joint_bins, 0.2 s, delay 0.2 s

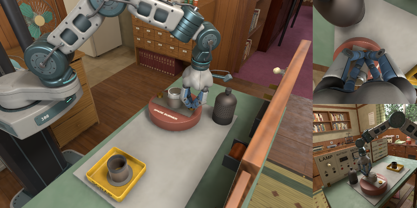R joints -24 -4 44 78 -6 61 158, 600 299 101, -8 1 -100, -57 -82 3, 8, tips 0 -13 158, 11 0 157, 0 14 158, -14 0 158. Torso joints 590. Camera 767 -295 584, -37 69 -63, 89 46 -3

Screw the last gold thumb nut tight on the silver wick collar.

139 113 129 126 127 128 44 9 128 128 128 124 128 126 128 128 128 128 128 128 128
